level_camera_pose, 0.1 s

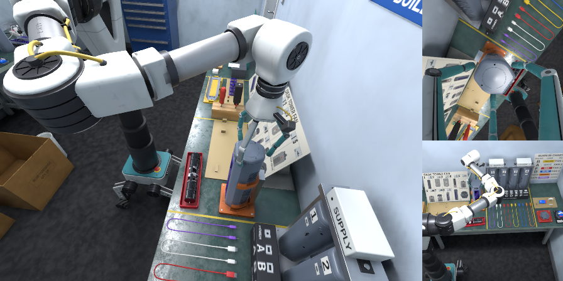R 134 423 349, 0 100 0, -99 0 11, 96, tips 0 -52 199, 47 29 199, -47 29 200. Base. Camera 754, 3 74 68, 100 -4 0
R533606337500600500401500511096t500500500i500500500m500500500 B500500500

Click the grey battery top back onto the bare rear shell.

R533606337500600500401500511097t500498501i500499500m500499500
